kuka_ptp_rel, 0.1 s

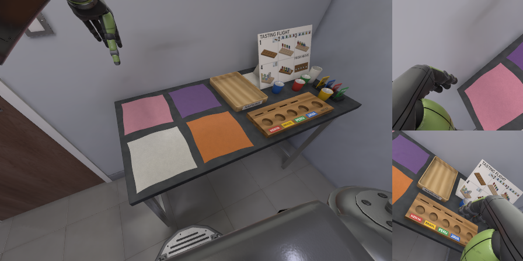R joints 62 122 -21 91 119 -96 -10, 211 -547 446, 0 0 -100, 100 0 0, 96, tips 15 -12 123, 21 106 124, 4 106 125, -13 107 122, -28 104 102. L joints 103 14 -66 72 62 -98 50, 587 52 372, 0 0 -100, -100 0 0, 96, tips 15 12 123, 21 -106 124, 4 -106 125, -13 -107 122, -28 -104 102. Torso joints 437. Base. Head -18 50. Camera 94 -25 552, 61 -20 -77, -31 -95 0

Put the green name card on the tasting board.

R: PTP_REL {A1 0.06, A2 -0.01, A3 -0.08, A4 -0.06, A5 -0.01, A6 -0.01, A7 -0.08}
L: PTP_REL {A1 0.02, A2 -0.05, A3 -0.01, A4 -0.01, A5 -0.01, A6 -0.03, A7 0.03}
SET_base({forward 0.8, left -18.0, turn_left 0.20})
